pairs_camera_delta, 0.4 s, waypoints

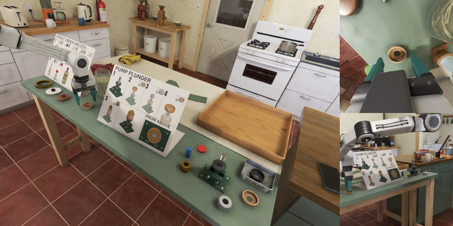R -463 -69 985, -10 81 58, 79 -29 54, 75. Base. Camera 609, 11 -81 -58

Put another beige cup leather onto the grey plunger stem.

position x=-2 y=+24 z=+19 rotation rx=-0.2 ry=-0.2 rz=+0.3 grip=-40 | base forward=+0 left=+0 turn_left=+0.0
